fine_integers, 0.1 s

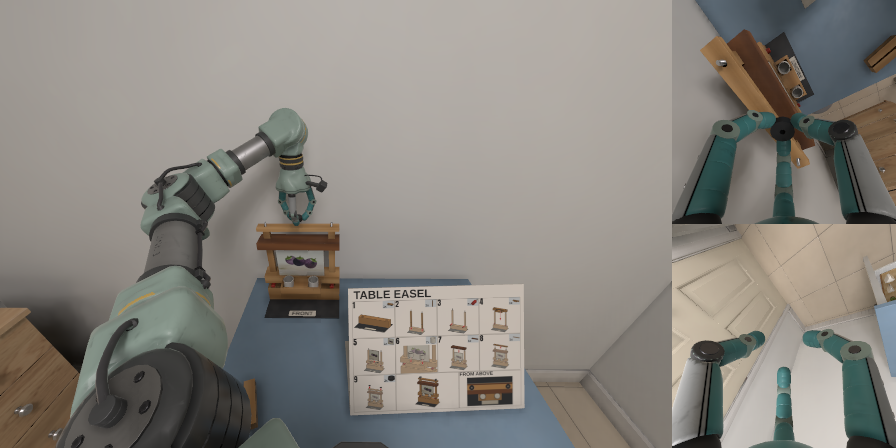R 474 -408 397, 43 -23 -87, 31 95 -10, 51, tips 0 -33 146, 29 16 147, -29 17 146. L 413 596 348, 1 1 -100, -68 -73 -2, 22, tips 0 18 146, 17 -10 146, -16 -10 146. Base. Head 48 31. Camera 85 68 694, 57 64 -51, 74 -67 0
47434,-40781,39728,3815,26293,-2397,5058,0,-3304,14636,2874,1637,14664,-2925,1684,14613,41310,59634,34845,-29087,11439,-141,2166,0,1782,14630,1691,-969,14604,-1645,-989,14566,0,0,0,8369,5367

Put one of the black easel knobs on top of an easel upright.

47438,-40783,39727,3817,26294,-2394,5043,0,-3314,14634,2869,1635,14599,-2937,1741,14643,38187,64799,35574,-29185,11211,-120,689,0,959,14277,712,-421,14108,-671,-521,14087,0,-1,-1,8343,5371
